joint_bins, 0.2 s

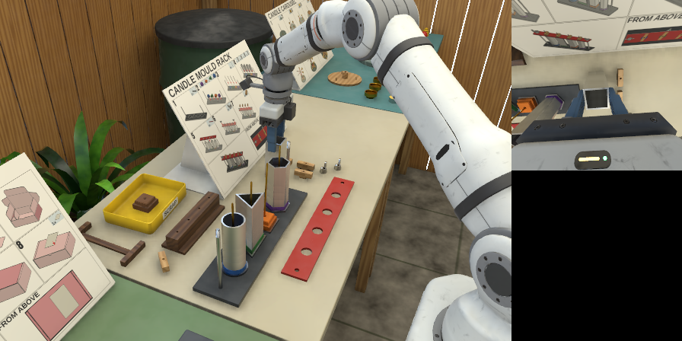R joints 35 56 65 0 59 -41, 621 -395 101, -1 0 -100, 11 -99 0, 41. Torso joints 545. Base. Camera 150 509 686, 42 -72 -55, -86 -51 1

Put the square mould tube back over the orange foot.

128 121 126 128 136 128 73 128 128 128 128
